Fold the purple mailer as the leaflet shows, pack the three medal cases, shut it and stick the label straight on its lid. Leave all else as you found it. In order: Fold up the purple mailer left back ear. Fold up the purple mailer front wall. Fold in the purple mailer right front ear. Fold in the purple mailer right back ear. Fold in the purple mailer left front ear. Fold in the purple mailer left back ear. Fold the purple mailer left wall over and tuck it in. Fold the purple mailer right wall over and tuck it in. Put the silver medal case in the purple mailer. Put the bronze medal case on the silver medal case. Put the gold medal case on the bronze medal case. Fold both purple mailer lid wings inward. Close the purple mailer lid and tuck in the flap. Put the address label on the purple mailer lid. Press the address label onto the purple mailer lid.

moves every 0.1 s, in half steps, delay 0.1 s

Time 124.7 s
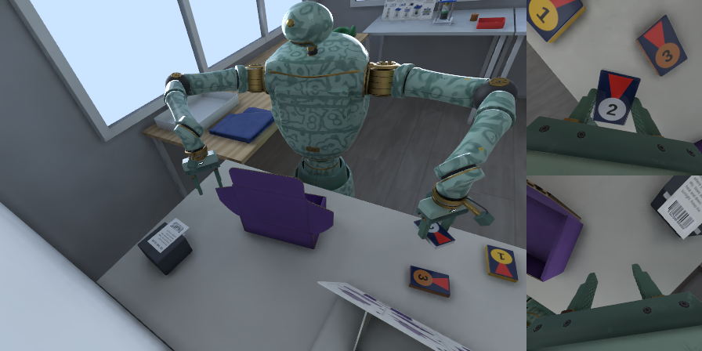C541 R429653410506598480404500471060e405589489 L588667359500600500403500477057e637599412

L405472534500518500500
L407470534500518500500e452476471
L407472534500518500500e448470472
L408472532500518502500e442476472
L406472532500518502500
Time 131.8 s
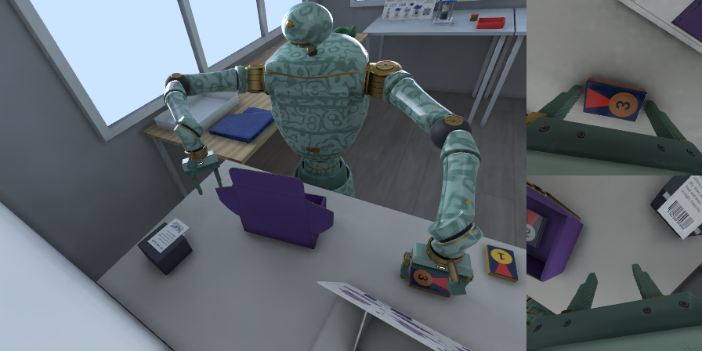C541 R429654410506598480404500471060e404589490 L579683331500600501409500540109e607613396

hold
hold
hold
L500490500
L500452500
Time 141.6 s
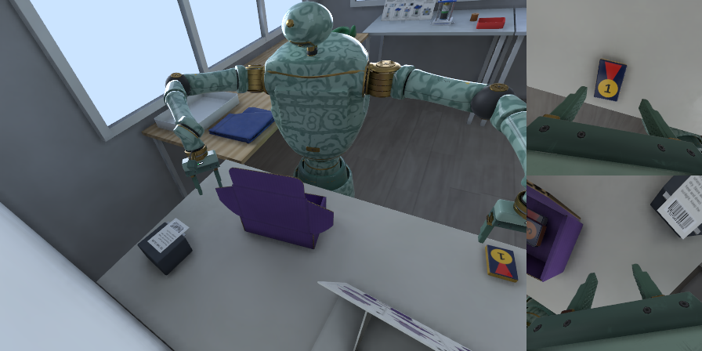C541 R429653410506598480404500471060e405589490 L626666342500600500411500546089e639604413

hold
L504520494500500500494
L509542489500500500491
L509552487
L509552489
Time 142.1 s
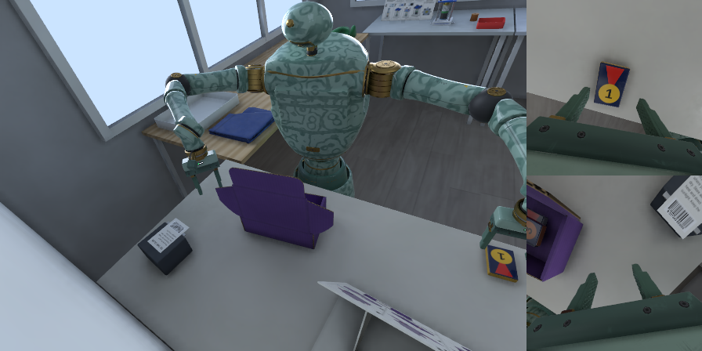C541 R429653410506598480404500471060e405589490 L627672340500600501411500546080e638606412

L504552494
L502546500
L502528502
hold
hold
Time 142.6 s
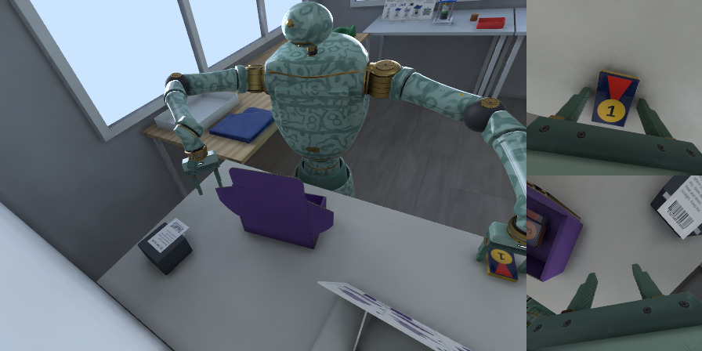C541 R429653410506598480404500471060e405589490 L628683339500600501411500546080e634611409

L500498500500500500462
hold
hold
hold
L500492502
L500452502
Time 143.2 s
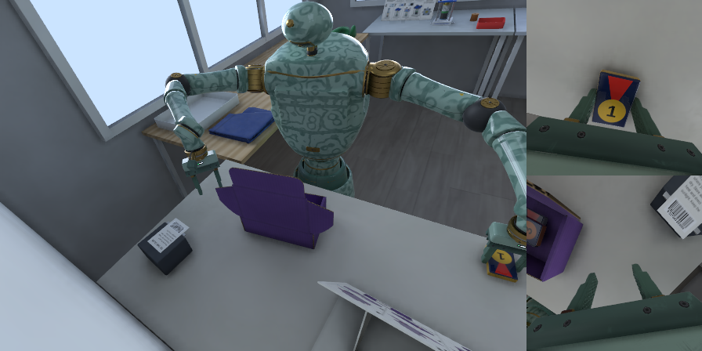C541 R429653410506598480404500471060e405589490 L628683339500600501411500546057e634611409

L500418500e513462511
L500438502
L500478502
hold
hold
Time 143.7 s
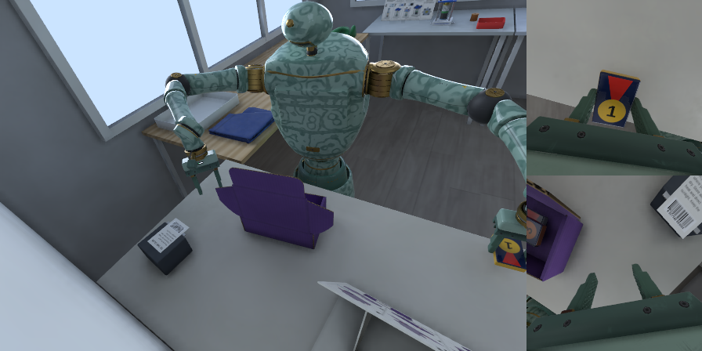C541 R429653411506598480404500471060e405589490 L628671339500600501411500546057e636606411

hold
hold
L459492515
L418488532
L403484539
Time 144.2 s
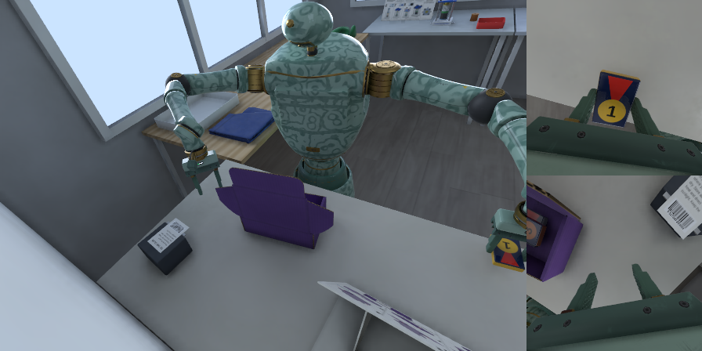C541 R429653410506598480404500471060e405589490 L624671340500600501411500546057e637606411

L405486540
L405488538500498502500
L403486537
L403486537e481486485
L401486537502498500500
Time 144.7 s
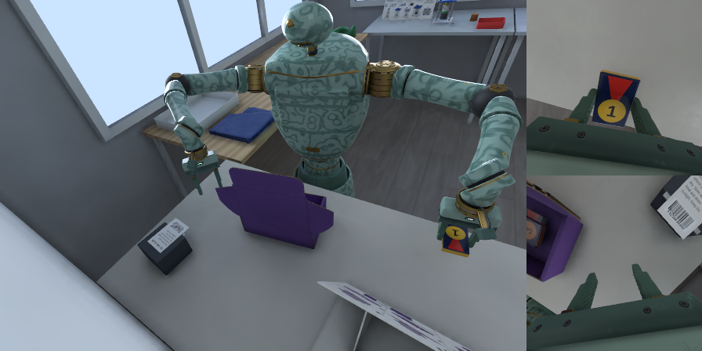C541 R429653410506598480404500471060e405589490 L598667351500600500411501545057e638604412

L401486539
L403486539
L405486538
L405486538
L403486537500498502500
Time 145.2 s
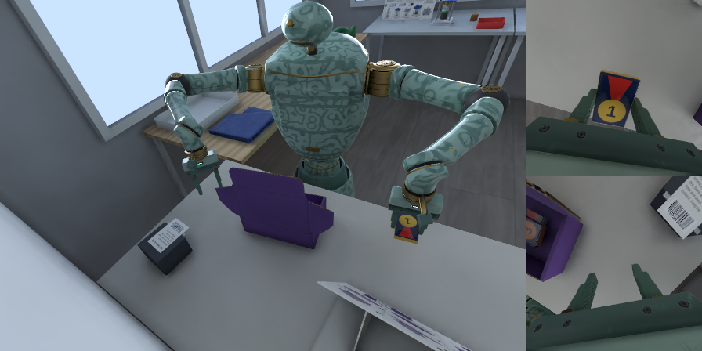C541 R429653410506598480404500471060e405589490 L571664362501600500410501544057e629600405

L403486537
L405486538
L405486538e432478475
L405486538500498502500
L405486538
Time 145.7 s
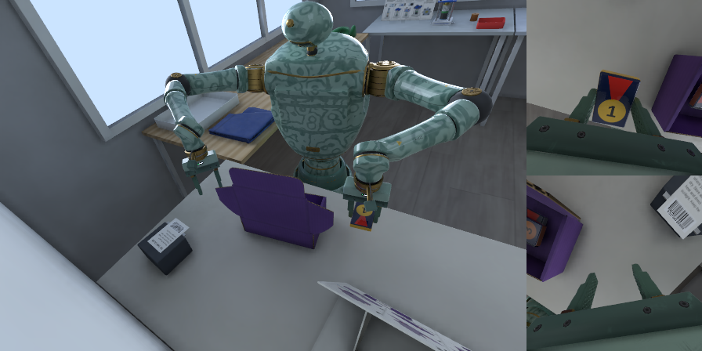C541 R429653410506598480404500471060e405589490 L545660372501600500410500543057e612596398

L405484538
L407486538500500500500
L405486538
L405486538500498502500
L405490538
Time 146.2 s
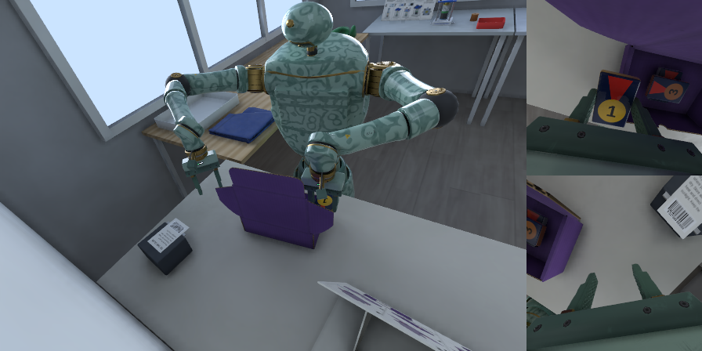C541 R429653410506598480404500471060e405589490 L518657383501600501409501542057e589592395

L405494538
L407508536
L416526530
L447558514
L480582499
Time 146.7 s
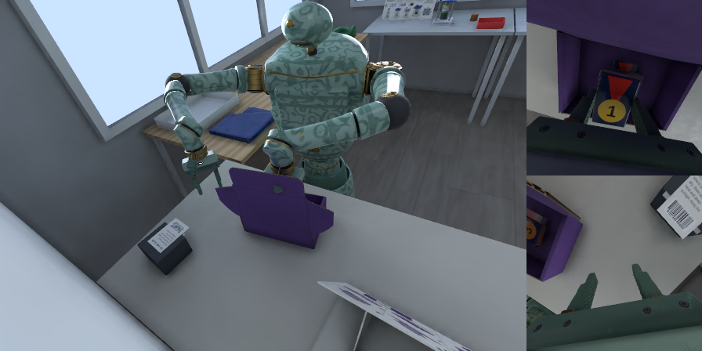C541 R429653411506598480404500471060e405589490 L492659393501600501409500541057e564593398

L496566494
L500536496
L502520498
L504518500
L504510500500498500500
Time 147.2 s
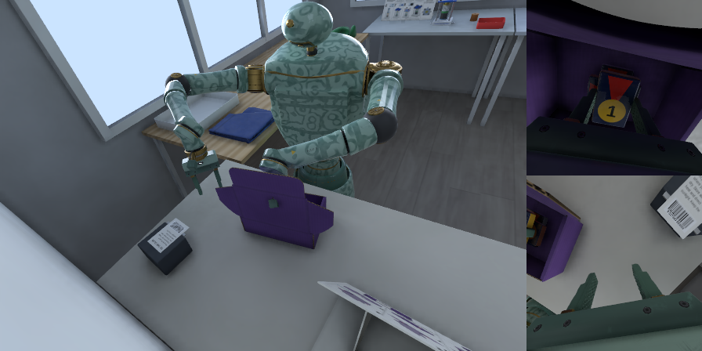C541 R429653411506598480404500471060e405589490 L489673393500600501409500541057e560602399

L502502500
hold
hold
R503500490494486496497 L500500500500500500519
R505498478489472489500
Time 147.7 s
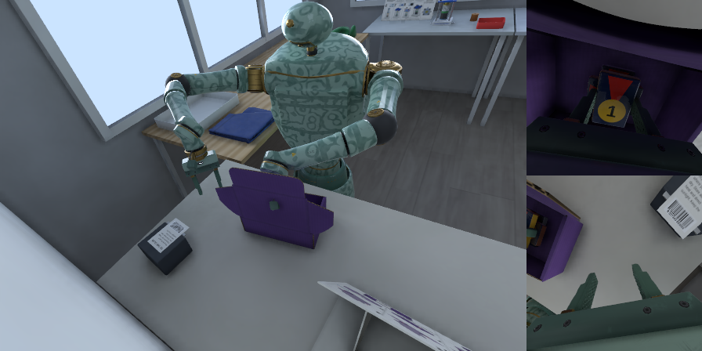C541 R429653410507598479405500469058e404589490 L490674393500600501409500540058e560603399

R506498476487470487500
R506498476487468487495 L502492502
R507498478487468487500 L504454506
R507498478485470487497e500516494 L508416507500502500496
R507496478485468487500 L524418500498514502500
